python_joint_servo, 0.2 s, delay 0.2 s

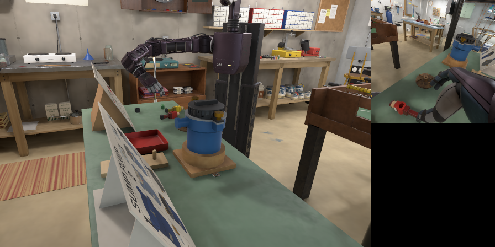R joints 86 44 -96 66 138 -78 -48, 501 -168 948, -47 17 -87, 35 94 0, 52, tips 13 7 105, 20 72 105, 5 71 105, -8 34 55, -18 33 50. Torso joints 649. Base. Camera 1389 566 1245, -78 -50 -37, -55 84 3
arm.servo_j([1.499, 0.776, -1.680, 1.145, 2.407, -1.357, -0.832])
arm.gripper.move(0.052)
arm.move_thumb(0.013, 0.007, 0.105)
arm.move_index(0.020, 0.072, 0.105)
arm.move_middle(0.005, 0.071, 0.105)
arm.move_ring(-0.008, 0.034, 0.055)
arm.move_little(-0.018, 0.033, 0.050)
torso.move(0.649)
base.move(0.000, 0.000, 0.000)

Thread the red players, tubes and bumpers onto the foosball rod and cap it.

arm.servo_j([1.426, 0.798, -1.676, 1.209, 2.381, -1.278, -0.848])
arm.move_index(0.020, 0.071, 0.105)
arm.move_middle(0.005, 0.072, 0.105)
arm.move_ring(-0.008, 0.034, 0.056)
